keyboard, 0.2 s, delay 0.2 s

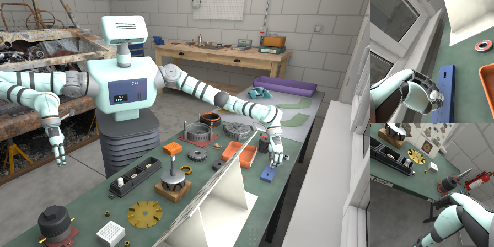R -465 493 733, -5 99 11, 43 12 -90, 81, tips 13 -10 103, 18 89 104, 3 90 105. L 380 566 802, 0 100 0, -18 0 98, 12, tips 13 -27 104, 20 -52 105, 5 -51 106. Base. Camera 606, 1 43 90, 100 -1 0

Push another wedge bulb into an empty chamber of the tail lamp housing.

L> a10 r34 s1 l1 x12
